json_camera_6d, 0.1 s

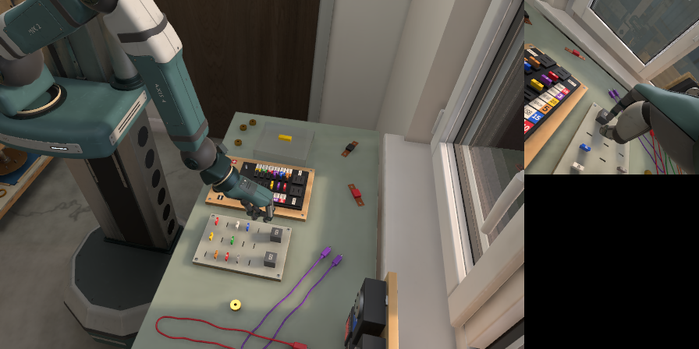R -5 105 935, 9 70 71, 95 16 -28, 4, tips 15 33 124, 15 61 125, 7 43 74. Base. Camera 1533, -1 -68 -73
{"arm": {"position": [-0.005, 0.105, 0.935], "rotation": [0.310, -0.700, 0.644, 0.947, 0.163, -0.279], "gripper": 0.004, "thumb": [0.015, 0.033, 0.124], "index": [0.015, 0.061, 0.125], "middle": [0.007, 0.043, 0.074]}, "base": [0.000, 0.000, 0.000]}

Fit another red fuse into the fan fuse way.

{"arm": {"position": [-0.005, 0.104, 0.936], "rotation": [0.310, -0.698, 0.646, 0.946, 0.163, -0.279], "gripper": 0.005, "thumb": [0.015, 0.033, 0.124], "index": [0.015, 0.061, 0.125], "middle": [0.007, 0.043, 0.074]}, "base": [0.020, 0.000, 0.000]}
